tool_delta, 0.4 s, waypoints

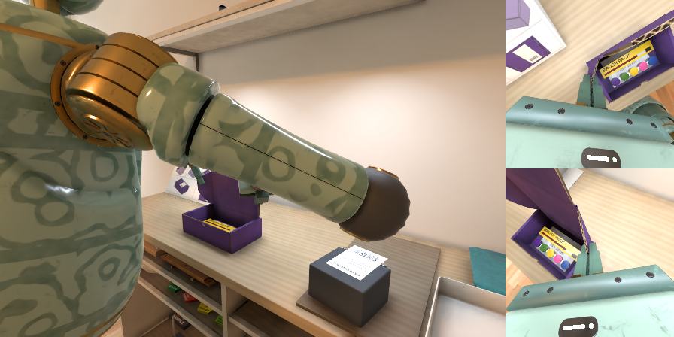R 14 253 734, -3 69 73, 100 -4 9, 2. L -187 238 907, 35 93 8, 12 4 -99, 2. Base. Camera 394, 0 21 98, 100 1 0

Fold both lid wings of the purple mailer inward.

R493464511445521544498 L492534508531520437498 B500500500
